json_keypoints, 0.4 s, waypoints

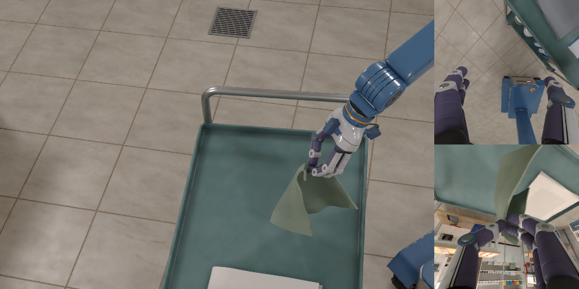R 690 -165 1075, 47 -17 -86, 27 96 -5, 1, tips 0 -9 144, 12 9 145, -12 8 145. L 659 225 826, 0 0 -100, 0 -100 0, 126, tips 0 75 145, 12 -74 147, -12 -74 147. Camera 1274 558 2261, -29 -57 -77, -85 52 -7
{"right": {"points": [633.6, -143.9, 1178.9, 687.7, -174.6, 1075.8, 693.2, -154.8, 1074.8], "thumb": [0.0, -9.1, 143.6], "index": [11.5, 9.3, 145.2], "middle": [-11.5, 7.9, 145.2]}, "left": {"points": [659.0, 225.0, 945.7, 658.6, 151.9, 825.7, 658.6, 298.0, 825.7], "thumb": [0.0, 75.2, 145.4], "index": [11.5, -74.1, 146.5], "middle": [-11.5, -74.1, 146.5]}}

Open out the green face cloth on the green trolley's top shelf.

{"right": {"points": [633.6, -143.8, 1179.0, 687.8, -174.3, 1075.9, 693.1, -155.1, 1074.9], "thumb": [0.0, -0.2, 139.6], "index": [11.5, 1.8, 142.2], "middle": [-11.5, 2.3, 142.9]}, "left": {"points": [658.9, 225.0, 945.7, 658.6, 151.9, 825.8, 658.6, 298.0, 825.7]}}
